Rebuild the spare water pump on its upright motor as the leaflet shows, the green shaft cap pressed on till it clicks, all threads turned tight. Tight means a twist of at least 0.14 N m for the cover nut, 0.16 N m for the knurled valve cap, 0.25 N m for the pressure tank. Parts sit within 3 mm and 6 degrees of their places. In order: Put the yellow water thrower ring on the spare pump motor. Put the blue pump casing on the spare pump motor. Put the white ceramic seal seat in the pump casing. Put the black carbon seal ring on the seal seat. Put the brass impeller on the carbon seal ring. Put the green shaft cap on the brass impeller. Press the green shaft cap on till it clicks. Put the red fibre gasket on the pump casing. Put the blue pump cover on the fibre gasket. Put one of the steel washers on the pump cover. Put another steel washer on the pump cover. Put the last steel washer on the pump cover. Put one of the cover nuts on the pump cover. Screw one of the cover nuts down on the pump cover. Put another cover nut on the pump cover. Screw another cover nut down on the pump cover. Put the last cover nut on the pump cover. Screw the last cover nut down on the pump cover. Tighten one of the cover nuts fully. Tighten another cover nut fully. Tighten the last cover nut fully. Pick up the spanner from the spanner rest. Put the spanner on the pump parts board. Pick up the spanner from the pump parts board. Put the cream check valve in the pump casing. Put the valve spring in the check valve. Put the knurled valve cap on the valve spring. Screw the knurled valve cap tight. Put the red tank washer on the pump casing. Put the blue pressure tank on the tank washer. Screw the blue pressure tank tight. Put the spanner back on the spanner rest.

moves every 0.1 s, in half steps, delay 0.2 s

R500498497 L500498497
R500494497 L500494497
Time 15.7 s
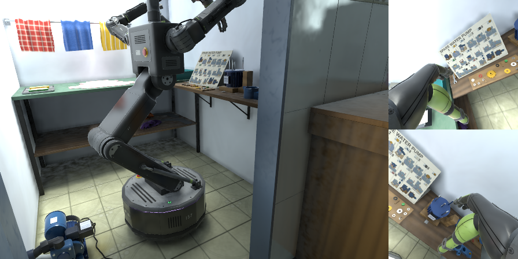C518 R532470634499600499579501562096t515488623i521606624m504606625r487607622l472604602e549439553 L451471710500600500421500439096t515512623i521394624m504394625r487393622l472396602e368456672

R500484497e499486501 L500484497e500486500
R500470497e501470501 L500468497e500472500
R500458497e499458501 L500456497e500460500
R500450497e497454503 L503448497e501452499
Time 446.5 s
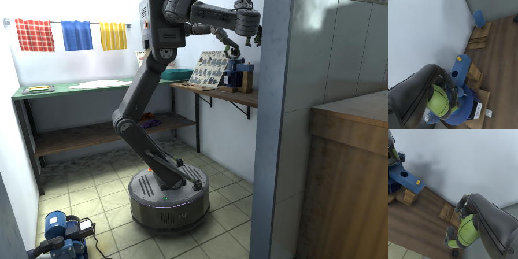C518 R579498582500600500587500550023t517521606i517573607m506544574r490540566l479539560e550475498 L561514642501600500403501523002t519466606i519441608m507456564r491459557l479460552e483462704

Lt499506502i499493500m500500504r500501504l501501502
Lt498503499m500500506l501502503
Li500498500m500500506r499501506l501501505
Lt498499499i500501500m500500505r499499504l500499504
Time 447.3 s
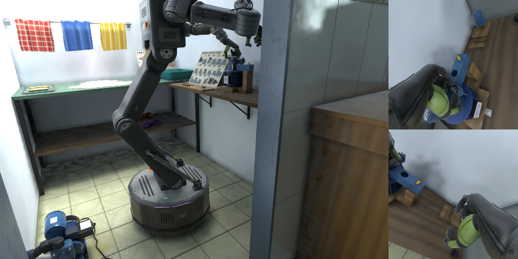C518 R579498582500600500587500550023t517521606i517573607m506544574r490540566l479539560e550475498 L561515642501600500403501522010t518471607i517435608m507457573r490460566l479461559e482462704

hold
hold
L497498500
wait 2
L497496500501474501500
L497494500501448501500e525496486
L497494497500436500500
L499496499500440500500
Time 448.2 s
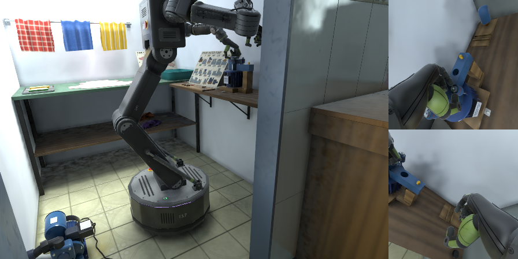C518 R579498582500600500587500550023t517521606i517573607m506544574r490540566l479539560e550475498 L560514642500600500400500504010t518471607i517435608m507457574r490460566l479461559e485462702

L499498499500462500500
L497498500
L496498501501498499500
hold
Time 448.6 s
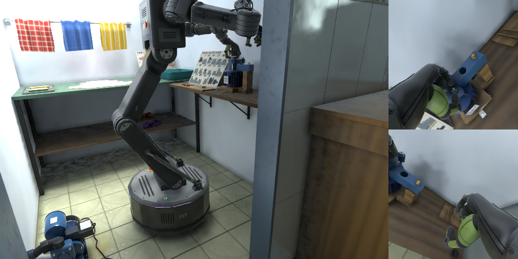C518 R580498582500600500587500550023t517521606i517573607m506544574r490540566l479539560e550475498 L560514642500600500403500475010t518471607i517435608m507457574r490460566l479461559e490463699

L497498500500500500500
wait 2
Lt500495500i501506500
hold
L497498500i501506500
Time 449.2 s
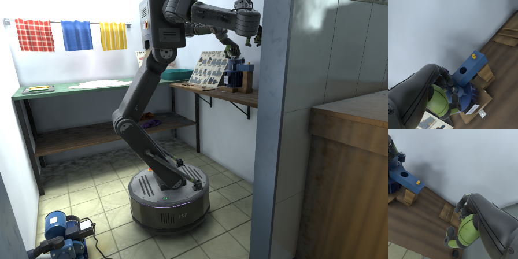C518 R580498582500600500587500550023t517521606i517573607m506544574r490540566l479539560e550475498 L560514642500600500403500475010t518471607i517435608m507457574r490460566l479461559e490463699

Li501506500
Lt500499500i500501500
Lt500498500i500500499
Lt500497500
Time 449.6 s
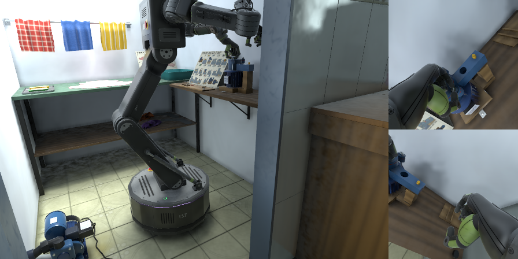C518 R580498582500600500587500550023t517521606i517573607m506544574r490540566l479539560e550475498 L560514642500600500403500475002t518466607i519441609m507457574r490460566l479461559e490463699

Lt500495497i501509496m500500499r500500499l500500499
Lt502489493i503516492m500500497r500500497l500500498
Lt502484489i504521487l501500497
L497500500500504500500m500500497r500500497
L496502498500526500500t502482489m500500497r500500497l501499497
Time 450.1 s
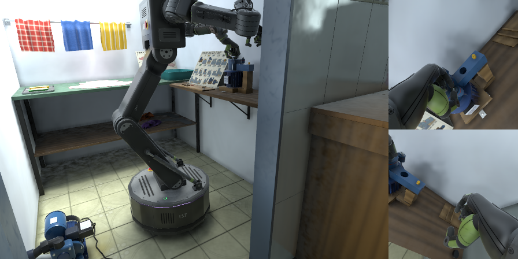C518 R580498582500600500587500550023t517521606i517573607m506544574r490540566l479539560e550475498 L560514642500600500403500475001t517465606i518442609m507457572r490460564l478461558e490463699

L496504498499548501500i504520487m500500497r500500497
L496504498499560501500m500500497r500500497l500500498
L496504498500558500500m500500497r500500497l500500498e473490518
L496504498500538500500
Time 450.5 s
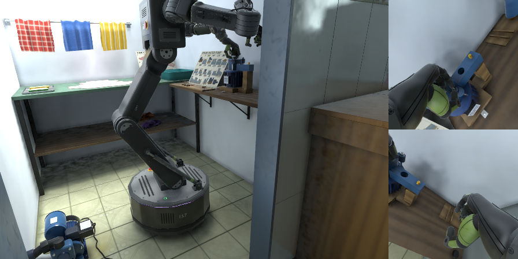C518 R579498582500600500587500550023t517521606i517573607m506544574r490540566l479539560e550475498 L560514642500600500400500498001t520465606i518442609m507457569r490460561l479460555e485463702

Lm500500497r500499498l500499498
hold
hold
Lt498490495i502512494
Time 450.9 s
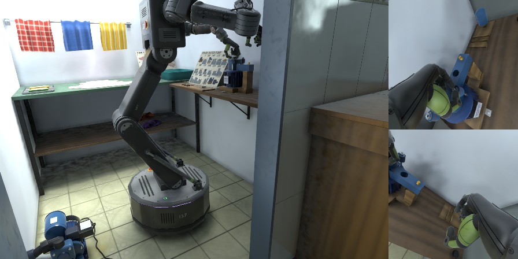C518 R579498582500600500587500550023t517521606i517573607m506544574r490540566l479539560e550475498 L561514643500600500402500519001t522465606i518441609m507457565r490460558l479460552e483461703

Lt501500500i500501500m500500501r500501501l500500501
Lt500502500i500498500
Lt500505500i499496500
Lt499508500i499492499m500500503r500500502l500500501
Lt497504500m500500506r500500504l501501504
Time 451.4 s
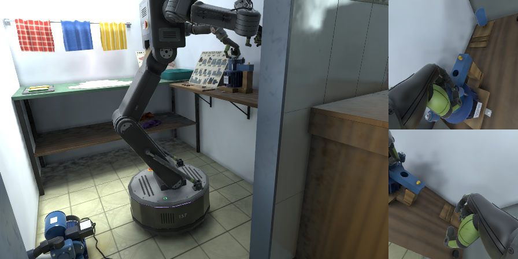C518 R580498582500600500587500550023t517521606i517573607m506544574r490540566l479539560e550475498 L561514642500600500402500520004t522467606i518439609m507457565r490460559l478460553e483461703

Li500495498m500500506r500500505l501501504
Lt497499500i500499499m500500505r500499505l501501504
Li500501499m499500503
Li500502500m499500502l500500502
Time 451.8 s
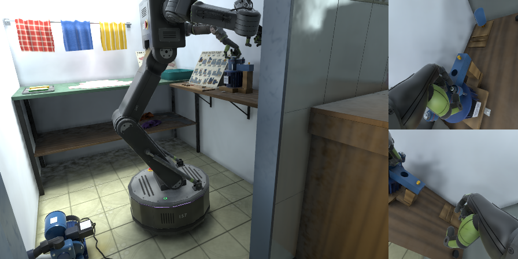C518 R579498582500600500587500550023t517521606i517573607m506544574r490540566l479539560e550475498 L560515642500600500402500520011t519471606i517433608m507457572r491460564l479461557e483461703

Lm500500502
Ll500500501
hold
L497492500r500500501
L497482500
L499472499
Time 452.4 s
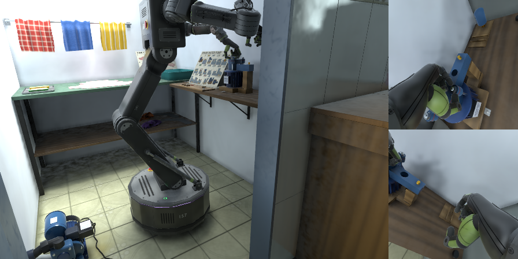C518 R579498582500600500587500550023t517521606i517573607m506544574r490540566l479539560e550475498 L560514642500600500402500520010t518471606i517435608m507457574r491460566l479461559e483461703

L501464501500498500500
L507468505500484500500
L515480511500460500500
L522492513500442500500
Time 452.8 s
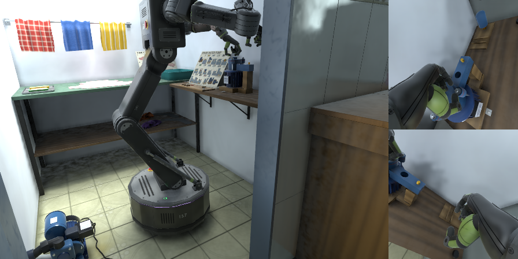C518 R579498582500600500587500550023t517521606i517573607m506544574r490540566l479539560e550475498 L561508643500600500401500511010t518471606i517435608m507457574r491460566l479461559e484459703

L527496516501434499500
L529498517501432499500e549498462
L529496517500432500500e551496457
L529496517500432500500e549496456
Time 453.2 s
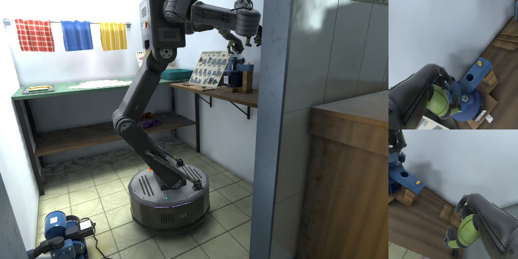C518 R580498582500600500587500550023t517521606i517573607m506544574r490540566l479539560e550474498 L567508646500600500405500470010t518471606i517435608m507457574r491460566l479461559e492459697

L527498519501432499500e551502449
L527496519503430500500e550502445
L529496517501430499500e550500442
L525500516500436500500
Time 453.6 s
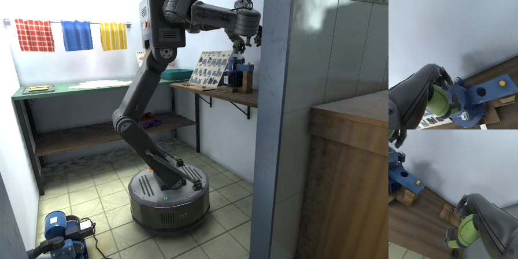C518 R580498582500600500587500550023t517521606i517573607m506544574r490540566l479539560e550474498 L574507650500600500432500427010t518471606i517435608m507457574r491460566l479461559e502458687

L520500514500442500500
L515504511501458499500
L507522507501480501500
L501524504
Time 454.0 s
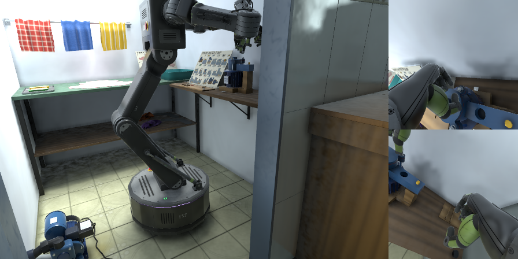C518 R580498582500600500587500550023t517521606i517573607m506544574r490540566l479539560e550475499 L579509653500600500469500405010t518471606i517435608m507457574r491460566l479461559e510460677

hold
hold
L496498501
hold
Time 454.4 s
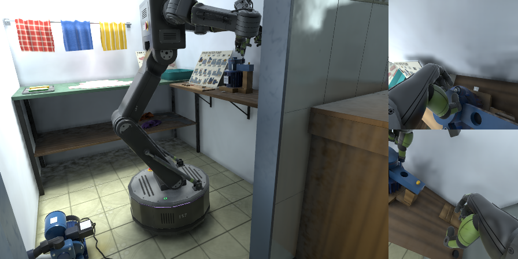C518 R580498582500600500587500550023t517521606i517573607m506544574r490540566l479539560e550475499 L580511653499600500469500405010t518471606i517435608m507457574r491460566l479461559e510461676

L497504503500482497500
L497516500500448497500e522500456
L497518500500442500500e526492448
L499508499500468500500e516492467
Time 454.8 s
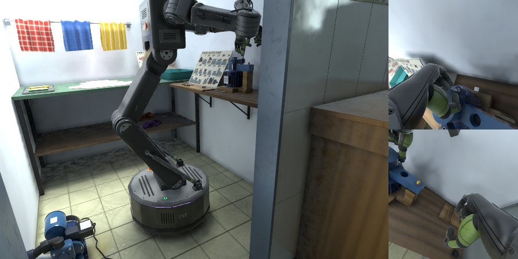C518 R579498582500600500587500550023t517521606i517573607m506544574r490540566l479539560e550475498 L579513653500600500486500401010t518471606i517435608m507457574r491460566l479461559e512462672

Le506496489
hold
hold
L496494501500500500500
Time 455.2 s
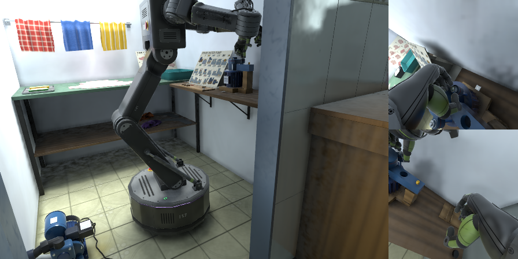C518 R580498582500600500587500550023t517521606i517573607m506544574r490540566l479539560e551476499 L580515653500600500500500400010t518471606i517435608m507457574r491460566l479461559e514461668

hold
hold
R497498500 L499500501
Lt500495500i501505500
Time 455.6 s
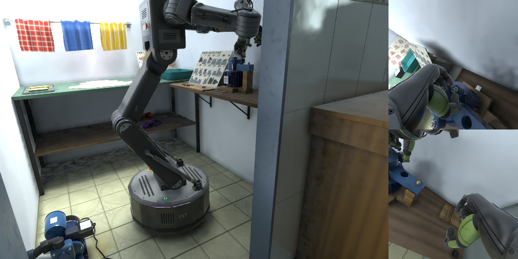C518 R580498582500600500587500550023t517521606i517573607m506544574r490540566l479539560e550475499 L579514653500600500501500400010t518471606i517435608m507457574r491460566l479461559e514460668

L497500503
hold
Li500505500
Li500505500
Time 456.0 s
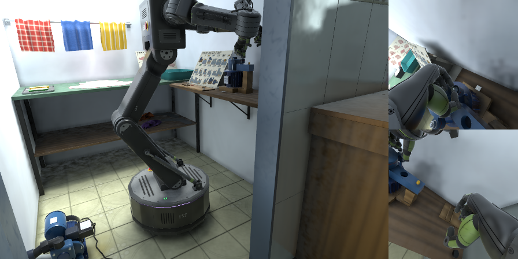C518 R579498582500600500587500550023t517521606i517573607m506544574r490540566l479539560e550475498 L580515653500600500500500400003t518466607i518440608m507457574r491460566l479461559e514460668

Lt499504500
Lt500496497i501505497m500500499r499500499
Lt501488493i502511492m500500497r499500497l500500498
L497498500500504500500t503482490i504516489
L497500500500528500500t502484491m500500497r500500497l501500497
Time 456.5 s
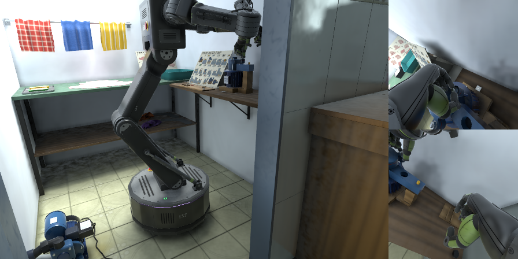C518 R579498582500600500587500550023t517521606i517573607m506544574r490540566l479539560e550475498 L580515653500600500501500400002t517466605i518442608m507457573r490460565l479461559e514460668

L497500500500552500500t502482490i504518488m500500497r500500497
L499502501500564500500m500500497l501499498
L499502501500566500500i504519488m500500497r500500497l500500498e470492551
L499502501500568500500m500500497l500500498
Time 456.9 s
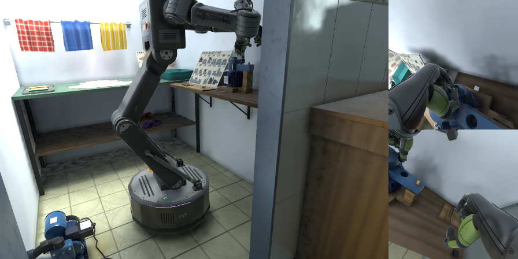C518 R579498582500600500587500550023t517521606i517573607m506544574r490540566l479539560e550475498 L579515653500600500470500405001t519465606i518442608m507457569r490460562l479460556e510460676

L500502500500564500500i504519487m500500497r500499497l500500498
L499502499500540500500
Lm500500497r500499497l500499498
L500502497499504501500
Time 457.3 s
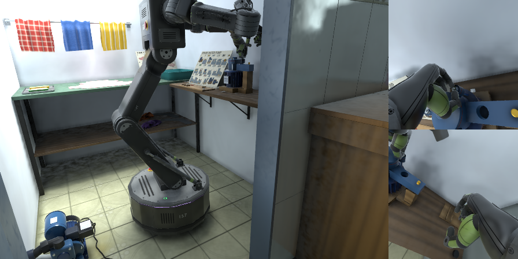C518 R579498582500600500587500550023t517521606i517573607m506544574r490540566l479539560e550475498 L579514654500600501434501425001t520466606i518441609m507457566r490459559l479460553e504458685

hold
Lm500499499r500499499l500499499
Lt499486492i503515490
Lt499495498i501506497
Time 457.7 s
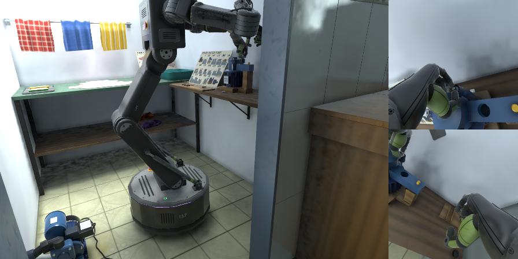C518 R579498582500600500587500550023t517521606i517573607m506544574r490540566l479539560e550475498 L579514654500600500434500425002t520466606i518441609m507457564r490459557l478459552e504458685

Lt500501500i500499500m500501501r500501500l500501501
Lt500504501i499497500
Lt500506502i499495500
Lt499507500i499493499m500500505r500501502l501501502
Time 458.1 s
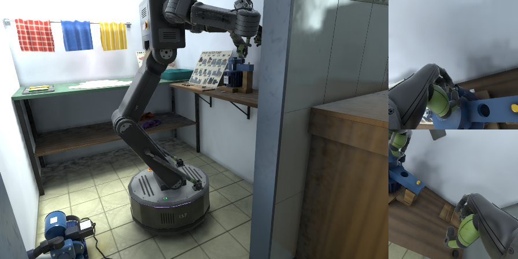C518 R579498582500600500587500550023t517521606i517573607m506544574r490540566l479539560e550475498 L580515654500600500433500425003t520467606i518440609m507457564r490459557l478459552e504458685

Lt498503499m500500506r500501506l501501505
L496498501t498500499i500498499m500500506
Li500501500m499500506l500500502
Lr500500502l500500502
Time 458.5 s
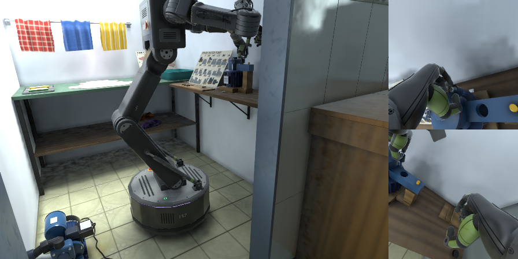C518 R579498582500600500587500550023t517521606i517573607m506544574r490540566l479539560e550475498 L580515653500600500433500425012t518472606i517434608m507457570r490460562l478461556e504458685

Lm500499503r500500502
Lm500499501r500500502
Lr500500502l501500502
hold
Lr500499501
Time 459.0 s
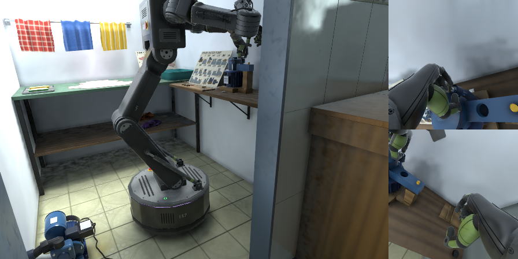C518 R579498582500600500587500550023t517521606i517573607m506544574r490540566l479539560e550475498 L580515653500600500433500425010t518471606i517435608m506456574r490460566l479461559e504458685

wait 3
L499494501499474499500e515496481
L497492503499448499500
L497494500501436499500
L496496498501440501500
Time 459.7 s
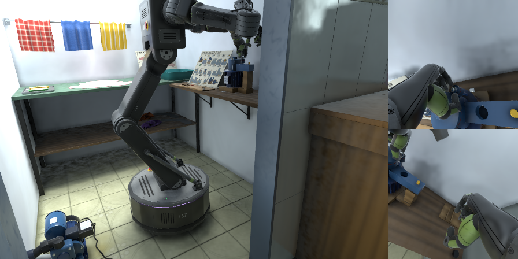C518 R579498582500600500587500550023t517521606i517573607m506544574r490540566l479539560e550476498 L580515654500600499448500414010t518471606i517435608m506456574r490460566l479461560e507458682

L496498498501462501500
L497498500500486500500
hold
hold
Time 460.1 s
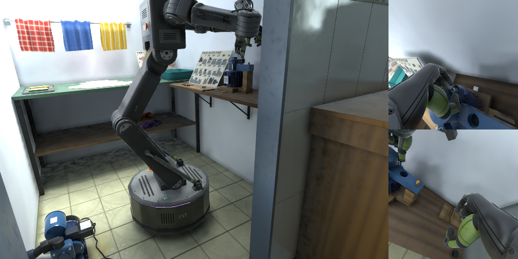C518 R580498582500600500587500550023t517521606i517573607m506544574r490540566l479539560e550475498 L580514653500600500475500403010t518471606i517435608m506456574r490460566l479461560e511460675

hold
L499500501t500495500i501505500
hold
Li501505500
